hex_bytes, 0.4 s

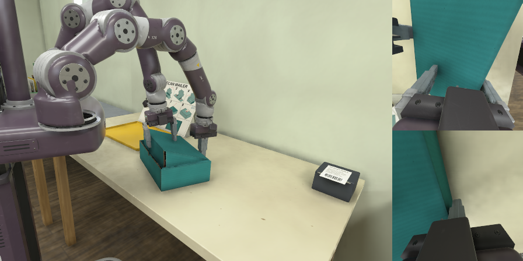R 44 384 871, 0 100 -1, 89 0 46, 0. L -115 334 860, 11 99 6, -88 13 -47, 94. Base. Camera 451, 2 32 95, 100 -5 0

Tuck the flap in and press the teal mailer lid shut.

8057FF7FE800800800FFF8048818A96F38037FD000802801803
